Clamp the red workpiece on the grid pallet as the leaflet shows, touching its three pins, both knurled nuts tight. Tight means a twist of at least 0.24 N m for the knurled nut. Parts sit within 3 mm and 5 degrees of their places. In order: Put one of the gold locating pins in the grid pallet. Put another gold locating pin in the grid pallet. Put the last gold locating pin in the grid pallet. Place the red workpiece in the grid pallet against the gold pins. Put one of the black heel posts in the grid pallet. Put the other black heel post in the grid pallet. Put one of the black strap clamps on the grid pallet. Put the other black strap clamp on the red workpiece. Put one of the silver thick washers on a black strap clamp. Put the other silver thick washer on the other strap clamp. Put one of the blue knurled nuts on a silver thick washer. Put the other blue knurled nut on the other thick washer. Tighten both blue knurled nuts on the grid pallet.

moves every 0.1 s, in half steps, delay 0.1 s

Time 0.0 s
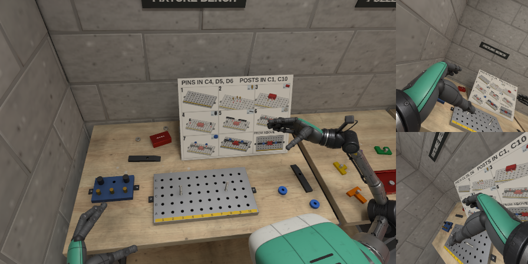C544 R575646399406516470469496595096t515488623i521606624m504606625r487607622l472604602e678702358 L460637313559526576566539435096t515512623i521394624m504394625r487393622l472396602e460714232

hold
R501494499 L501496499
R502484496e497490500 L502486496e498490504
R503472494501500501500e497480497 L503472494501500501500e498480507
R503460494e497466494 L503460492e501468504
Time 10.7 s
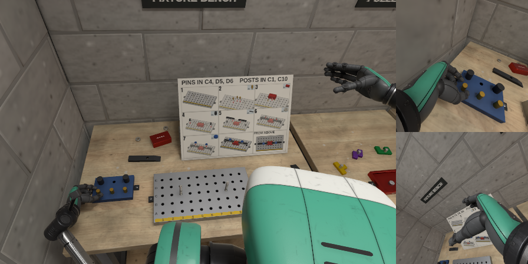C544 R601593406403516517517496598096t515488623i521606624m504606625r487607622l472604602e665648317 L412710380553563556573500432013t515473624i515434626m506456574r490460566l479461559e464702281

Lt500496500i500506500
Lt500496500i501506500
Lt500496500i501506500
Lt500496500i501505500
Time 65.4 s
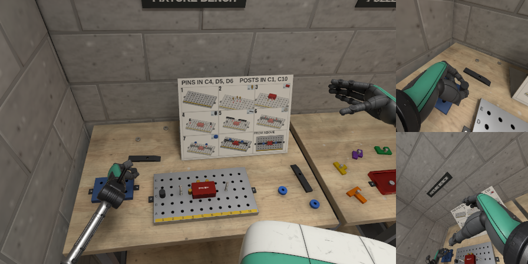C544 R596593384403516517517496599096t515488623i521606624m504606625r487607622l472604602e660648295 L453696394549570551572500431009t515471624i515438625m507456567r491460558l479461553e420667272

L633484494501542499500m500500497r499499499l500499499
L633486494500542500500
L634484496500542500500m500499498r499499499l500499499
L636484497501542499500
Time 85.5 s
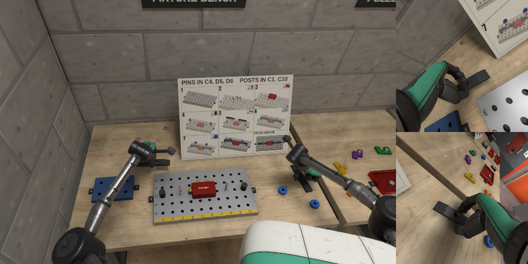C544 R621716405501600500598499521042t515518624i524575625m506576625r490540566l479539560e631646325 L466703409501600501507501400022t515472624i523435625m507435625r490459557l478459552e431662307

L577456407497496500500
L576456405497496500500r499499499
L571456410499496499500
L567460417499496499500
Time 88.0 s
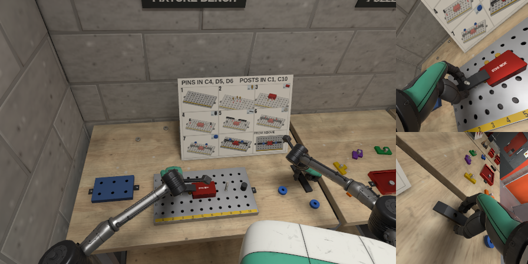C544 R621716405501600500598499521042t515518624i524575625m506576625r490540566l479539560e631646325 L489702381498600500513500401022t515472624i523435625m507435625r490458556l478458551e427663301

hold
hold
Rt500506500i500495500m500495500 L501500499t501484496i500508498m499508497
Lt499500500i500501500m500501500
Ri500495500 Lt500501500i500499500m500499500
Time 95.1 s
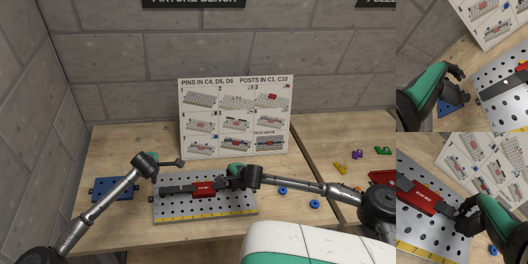C544 R542703386501600499488501599039t515519624i523574626m506574625r490542559l478541553e623640329 L468688386498600500512500401043t515482625i524424626m507425626r490460566l479461559e420653294

Rr500500504l500499503
Rr499501503
Rr500500502l501499503
Rr500500502l501499503
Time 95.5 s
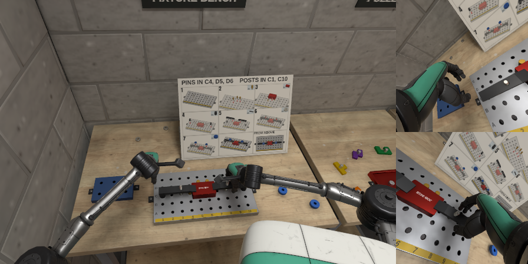C544 R542703386501600499488501599042t515518624i524575626m506575625r490542563l478540556e623640329 L468688386498600500512500401043t515482625i524424626m507425626r490460566l479461559e420653294

hold
R500488500r500499501l500500502
R500470500l500500501e503480500
R520458498498496507500r500499501e529476489
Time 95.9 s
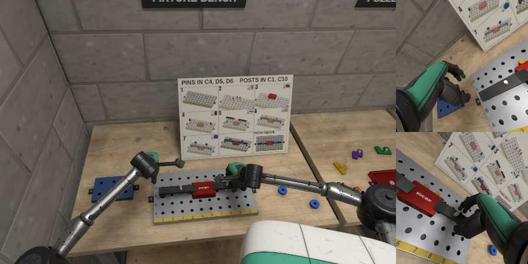C544 R542701386501600499488501599042t515518624i524575626m506575625r490541565l479539559e623638329 L468688386498600500512500401043t515482625i524424626m507425626r490460566l479461559e420653294

R554458493493488518500r500499501
R589464489489480529500
R613468486485476536500
R625470483484474541500
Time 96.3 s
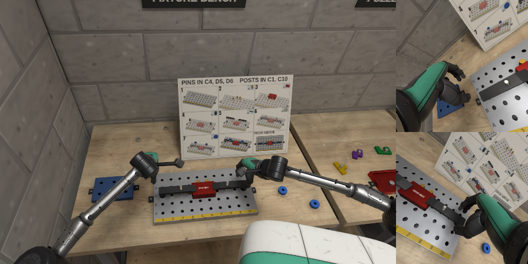C544 R556693384483598491475505597042t515518624i524575626m506575625r490540566l479539560e643638318 L468688386498600500512500401043t515482625i524424626m507425626r490460566l479461559e420653294

R628472483485472542500
R626472484485472542500
R623472484482474542500
R618474484484474541500e528516454
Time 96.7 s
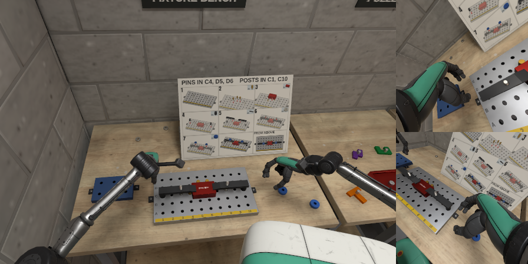C544 R581687379459587474455506589042t515518624i524575626m506575625r490540566l479539560e658642300 L468688386498600500512500401043t515482625i524424626m507425626r490460566l479461559e420653294

R608476485486476538500e516512471
R587480489489480532500
R562486490491484522500
R537492492494490514500
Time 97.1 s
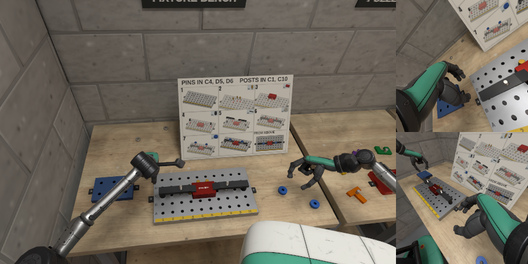C544 R599682377445574460442501581042t515518624i524575626m506575625r490540566l479539560e660644296 L468688386498600500512500401043t515482625i524424626m507425626r490460566l479461559e420653294

R516496496
hold
R500500500
hold
B500501497
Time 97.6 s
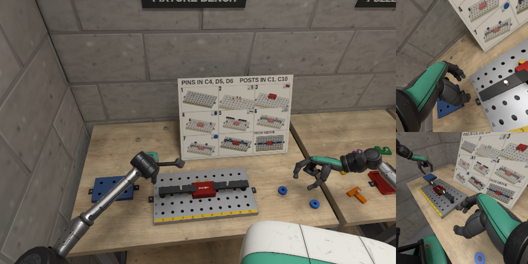C544 R601681376444572458440500580042t515518624i524575626m506575625r490540566l479539560e660645296 L468688386498600500512500401043t515482625i524424626m507425626r490460566l479461559e420653294

B500505488
B501512475
B502518461
B503523450
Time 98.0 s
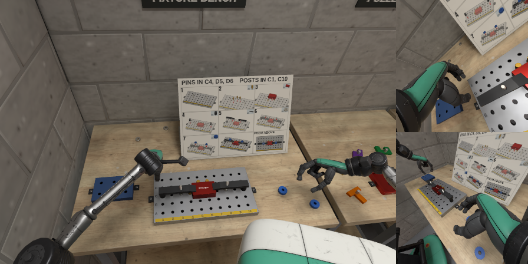C544 R605681372441572462446500584042t515518624i524575626m506575625r490540566l479539560e658645289 L473688391498600500506500400043t515482625i524424626m507425626r490460566l479461559e419653303

B504527440
B505531432
B505533425
B506534423
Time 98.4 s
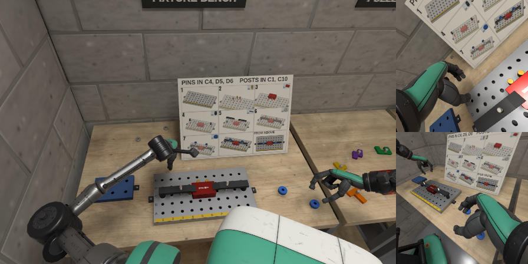C544 R613681361435572474463500593042t515518624i524575626m506575625r490540566l479539560e650645268 L488688405498600500486500401043t515482625i524424626m507425626r490460566l479461559e418653329

B506535422
B505534425
B504531429
B504528437
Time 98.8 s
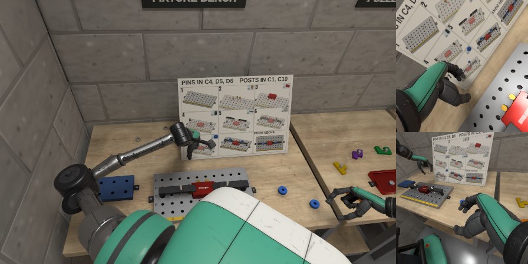C544 R620681347431572489484500599042t515518624i524575626m506575625r490540566l479539560e636645248 L507688417498600500465500406043t515482625i524424626m507425626r490460566l479461559e423653357

B504524446
B503519458
B501513471
B500507485
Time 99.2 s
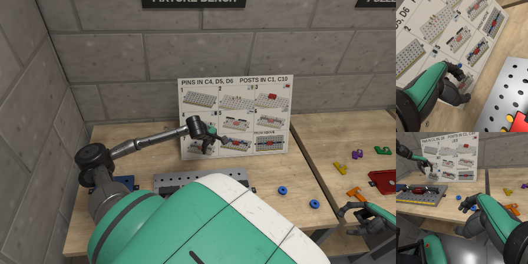C544 R623681338430572498497500600042t515518624i524575626m506575625r490540566l479539560e626645237 L520689422498600501453500412043t515482625i524424626m507425626r490460566l479461559e428653373

hold
hold
hold
hold
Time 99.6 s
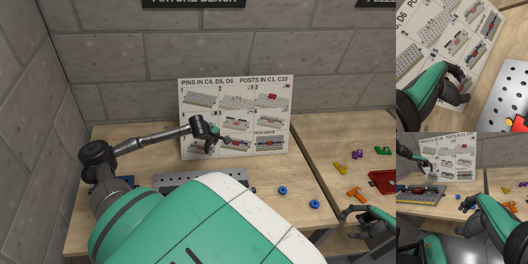C544 R623681336430572498498500600042t515518624i524575626m506575625r490540566l479539560e625645237 L521688421498600501452500412043t515482625i524424626m507425626r490460566l479461559e429653374

hold
hold
hold
hold
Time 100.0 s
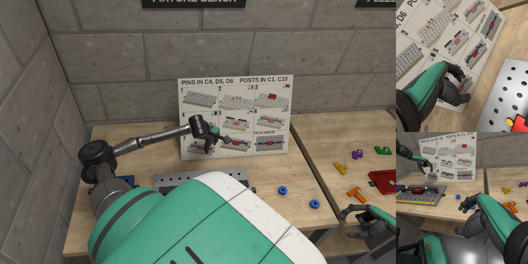C544 R623681337430572498498500600042t515518624i524575626m506575625r490540566l479539560e625645237 L521688421499600501453500412043t515482625i524424626m507425626r490460566l479461559e429653374

hold
Lt499503501i499495501m499505497
Lt500513501i497485501m498521485
Lt500523500i494478500m499527469
Lt500526498i494476497m500525456
